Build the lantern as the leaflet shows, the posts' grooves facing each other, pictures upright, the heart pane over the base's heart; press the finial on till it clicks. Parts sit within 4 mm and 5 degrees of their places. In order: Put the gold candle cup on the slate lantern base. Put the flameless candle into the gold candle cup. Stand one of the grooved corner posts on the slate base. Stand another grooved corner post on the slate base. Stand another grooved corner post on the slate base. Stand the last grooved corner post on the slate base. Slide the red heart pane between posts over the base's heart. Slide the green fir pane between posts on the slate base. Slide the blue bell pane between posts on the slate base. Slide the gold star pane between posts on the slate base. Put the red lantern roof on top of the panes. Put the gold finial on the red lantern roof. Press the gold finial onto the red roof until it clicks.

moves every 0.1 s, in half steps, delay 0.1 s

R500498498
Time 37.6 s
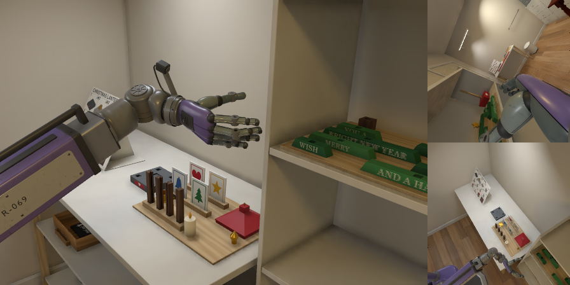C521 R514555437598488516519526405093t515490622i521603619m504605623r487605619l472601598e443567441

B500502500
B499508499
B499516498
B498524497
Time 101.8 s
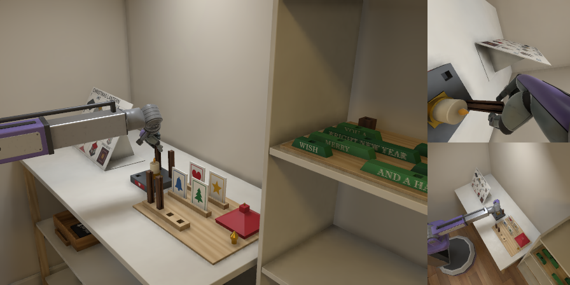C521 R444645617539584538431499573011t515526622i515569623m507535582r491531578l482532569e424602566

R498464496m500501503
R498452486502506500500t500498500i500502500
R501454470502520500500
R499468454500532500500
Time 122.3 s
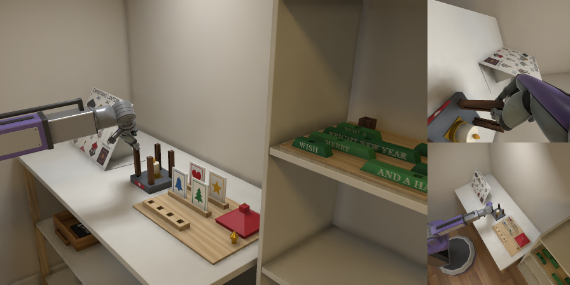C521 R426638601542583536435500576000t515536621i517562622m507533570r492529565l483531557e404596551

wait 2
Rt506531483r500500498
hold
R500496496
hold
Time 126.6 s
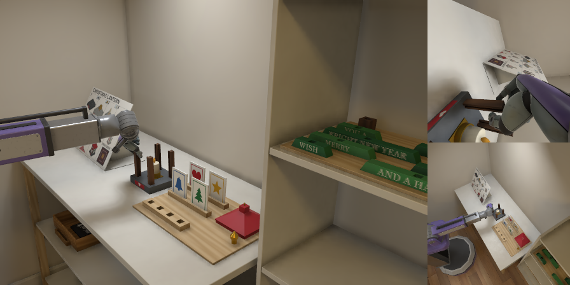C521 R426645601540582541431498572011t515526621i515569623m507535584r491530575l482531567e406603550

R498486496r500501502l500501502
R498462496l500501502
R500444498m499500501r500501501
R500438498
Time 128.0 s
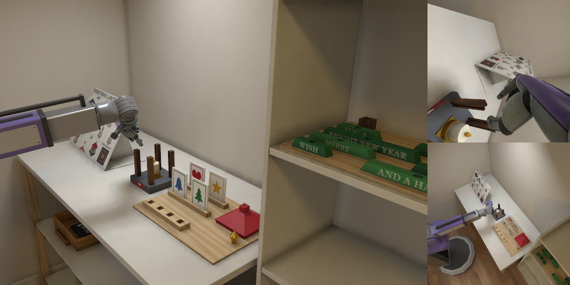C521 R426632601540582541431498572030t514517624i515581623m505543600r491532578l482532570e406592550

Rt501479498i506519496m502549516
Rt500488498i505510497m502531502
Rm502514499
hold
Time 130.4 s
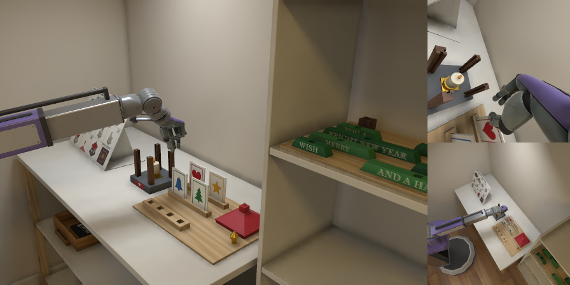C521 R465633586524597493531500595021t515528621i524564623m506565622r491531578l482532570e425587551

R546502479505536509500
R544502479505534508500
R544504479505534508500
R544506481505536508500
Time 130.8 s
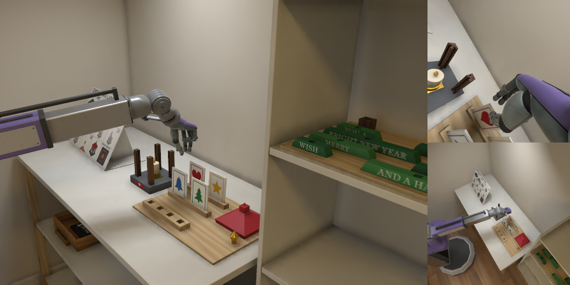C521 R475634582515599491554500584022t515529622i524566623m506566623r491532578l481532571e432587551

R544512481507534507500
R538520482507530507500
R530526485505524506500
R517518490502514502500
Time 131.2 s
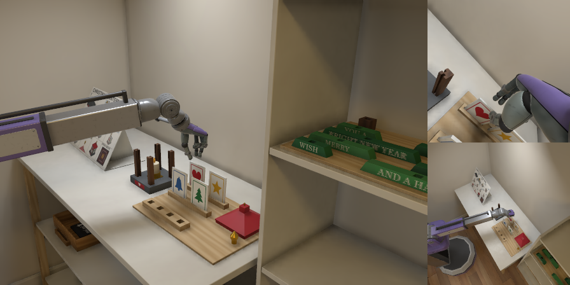C521 R483638579506600493572500569022t515529622i524566623m506566623r491532578l481532571e439589550

hold
hold
R498498498500500500500
hold
R500508500
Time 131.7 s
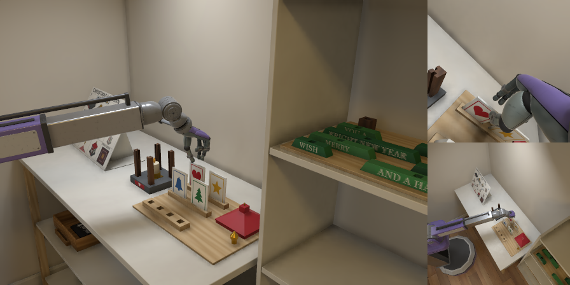C521 R485639578506600493575500566022t515529622i524566623m506566623r491532578l481532571e440591550

R498528500
R498542502
R498542502
R500534500
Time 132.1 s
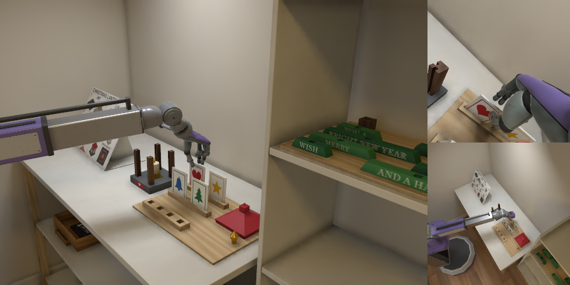C521 R485645578505600493575501566022t515529622i524566623m506566623r491532578l481532571e441596551

R498526498
R498516498
hold
hold
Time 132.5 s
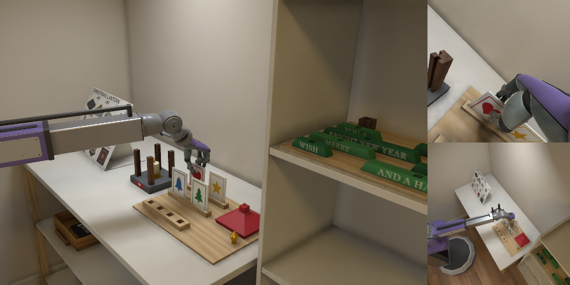C521 R485651579506600493575500566022t515529622i524566623m506566623r491532578l481532571e441601551

R500498498t500502500i500497500m500497500
Rt500505500i500494499m500494500
Rt500505500i500494499m500494500
Rt500505500m500494500
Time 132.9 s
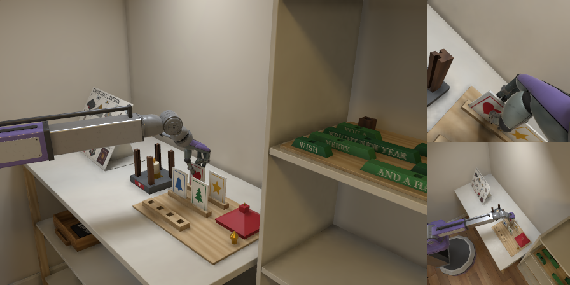C521 R485651579506600493575500566017t515531622i524563623m506563623r491532578l481532571e441601551

Rt500504500m500494500
Rt500504500i500499500m500494500
Rt499504500m500494500
Rt499505500i500499500
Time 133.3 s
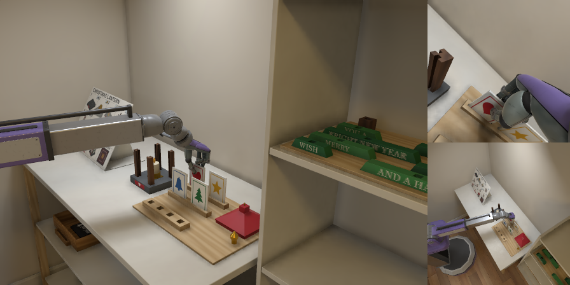C521 R485651579506600493575500566005t516537622i524559622m506556623r491532578l481532571e441601551

Rt500500499i500496499m500499499
Rt500500499i500495499
hold
Rm500498499
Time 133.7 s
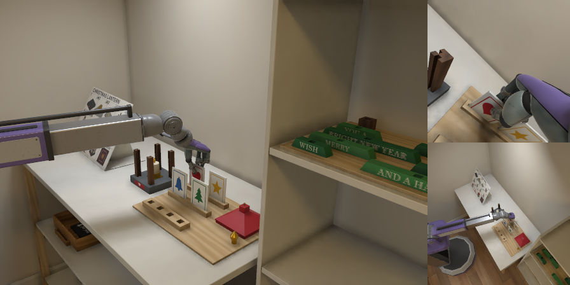C521 R485651579506600493575500566003t515537622i524556621m506554624r491532578l481532571e441601551

Rt501509497i499498499m500495498r500499499l501500499
Rt502516494i498495498m499492496r500499496l502499497
R498496498t502520491i498492497m499490495l502499496
R498486498r500499496l502499496
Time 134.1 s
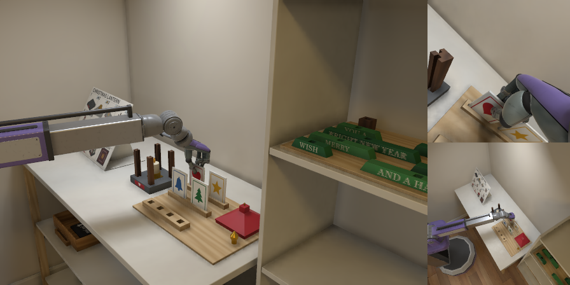C521 R485651579506600493575500566000t515539622i523554621m506553623r492531576l482531568e441602551

R498476498t502518492r500499496l502500496
R500472498m498490495r500499496l501499496
R500472498r500499496l501499496
R500480498r500499496l501500496
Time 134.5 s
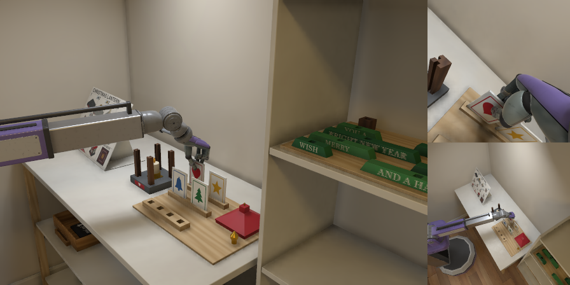C521 R485647579506600493575500566000t515539621i523554621m506553623r492530572l483530563e441599551

Rr500499496
Rr500499496l500500498
Rr500499496l500500498
hold
R496484498
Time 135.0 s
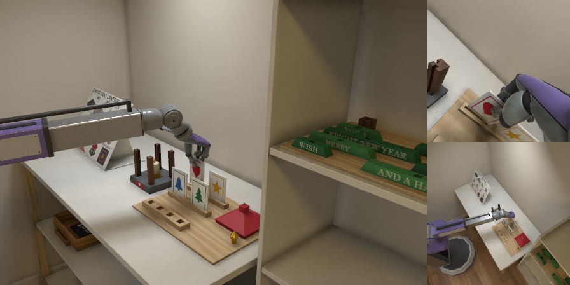C521 R485646579506600493575500566000t515539621i523554621m506553623r492528567l483530558e441597551

R494462499r500500497l500501499
R484436502
R467418508
R441418515502500500500
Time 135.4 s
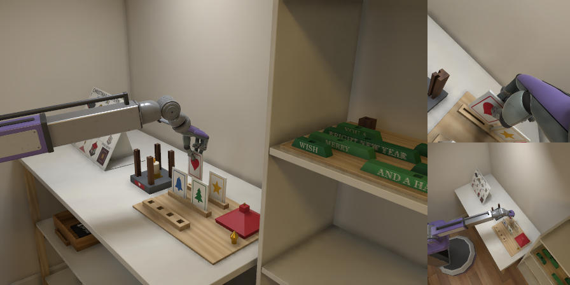C521 R483637579506600493575500566000t515539621i523554621m506553623r492528564l483531556e439591551

R416430521502498498500
R402444525502498498500
R396454526502498500500
R394458528502498500500
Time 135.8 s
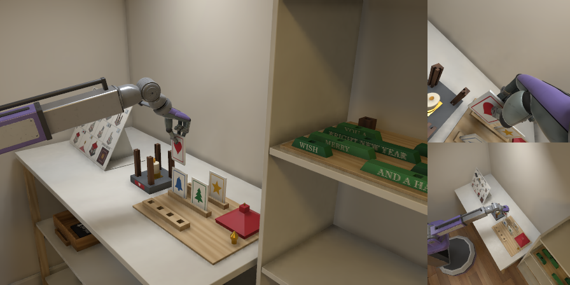C521 R465623584507600494574498567000t515539621i523554621m506553623r492528564l483531556e424579553

R392458528502498500500
R398464525502498500500
R408470522
R428484518500498500500
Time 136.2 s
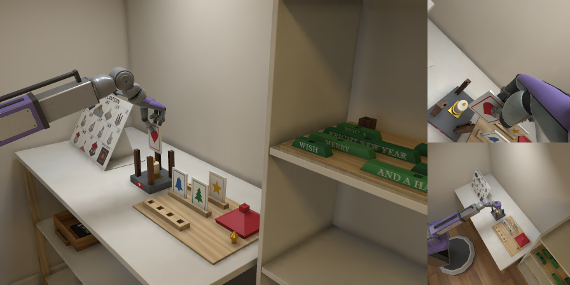C521 R444616590509600496573496568000t515539621i523554621m506553623r492528564l483531556e404573557

R445500512t501517492i498492497r500501498
R468512506
R486518502
R496514498
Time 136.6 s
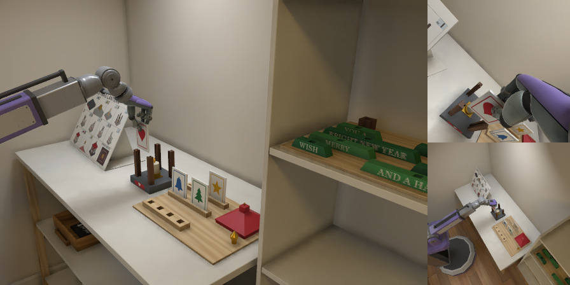C521 R434616593509600496573496568000t515539621i523554621m506553623r492529563l483531556e393573558

R500506498
hold
hold
hold
R498500502
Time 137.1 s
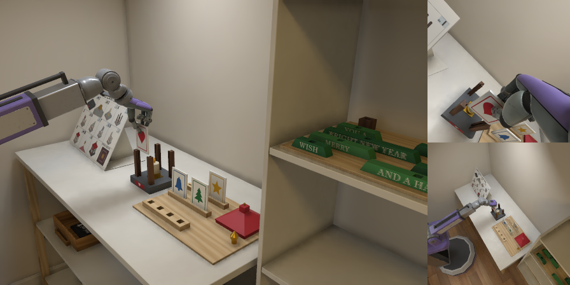C521 R434618593508600496573497568000t515539621i523554621m506553623r492529563l483531556e392575559

R498502504
R498502504
R500500500502500500500
hold
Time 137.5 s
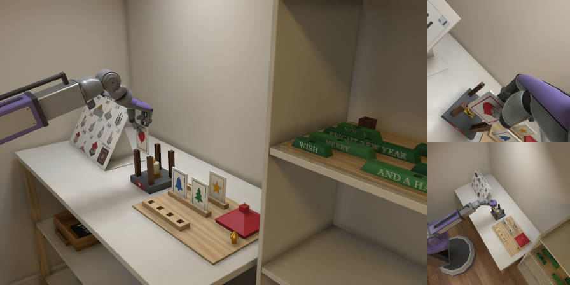C521 R434619594508600496573497568000t515539621i523554621m506553623r492529563l483531556e392575559

hold
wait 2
R498502496
R498504496
R500506496t500517493i498491497
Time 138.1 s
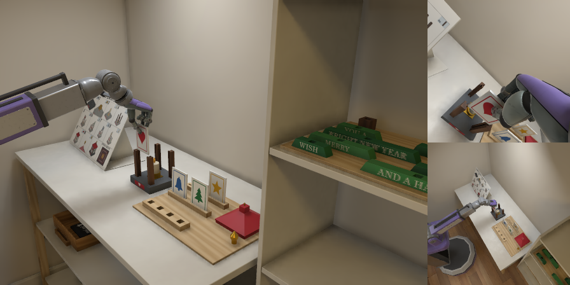C521 R434619594508600496573496568000t515539621i523554621m506553623r492529563l483531556e392576559

R500506498
R500506498
R500506498
R500504496
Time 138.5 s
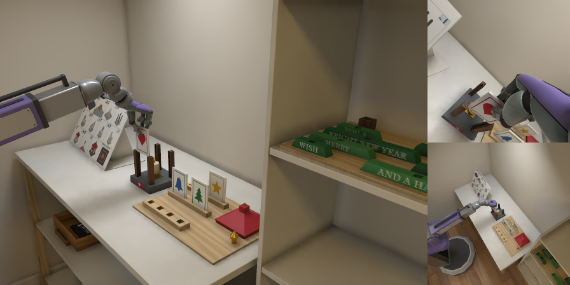C521 R434621594508600496573496568000t514539622i523553620m505553623r492529563l483531556e392577559

R500502496
Ri499494498m500491496
hold
hold
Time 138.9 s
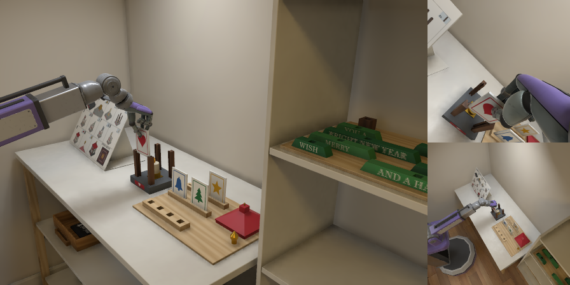C521 R434622594508600496573496568000t514539622i523552620m506553623r492529563l483531556e392578559

R498490498
R498484498
R500480498
R500482498
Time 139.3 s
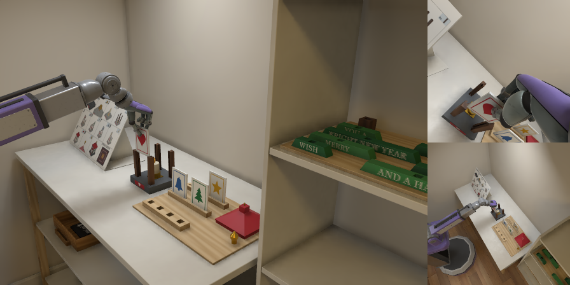C521 R434620594509600496573496568000t514539622i523552620m507553623r492529563l483531556e392577559

hold
hold
hold
hold
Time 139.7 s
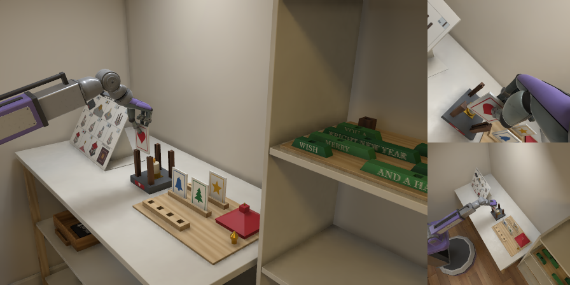C521 R434618594508600496573496568000t514539622i523552620m507553623r492529563l483531556e392575559

R500498498498508500500t502518492
R500498498494516499500
R500498500496514498500
hold
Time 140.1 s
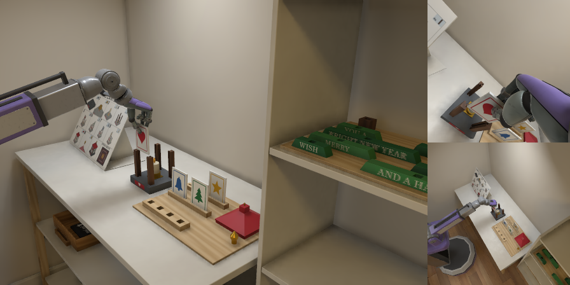C521 R434619594508599494577497564000t514539622i523552620m507553623r492529563l483531556e392575561

hold
R500498496
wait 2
R500500498
R500504498
